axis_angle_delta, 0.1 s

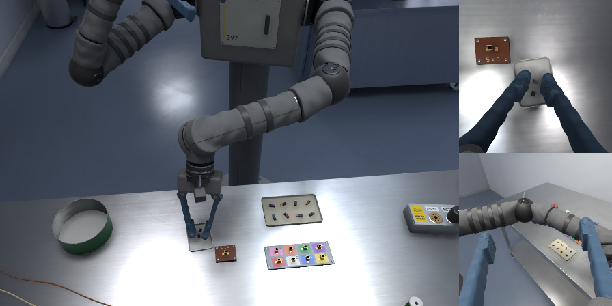R 336 -75 1333, 36 90 -25, 93 -36 8, 124. L 694 -37 927, 39 2 -92, 6 -100 0, 16. Camera 1153 109 1705, -68 -11 -72, -16 99 1

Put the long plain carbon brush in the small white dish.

left position: -0.3 0.0 1.8; rotation: -0.56 -0.14 0.82 0.1
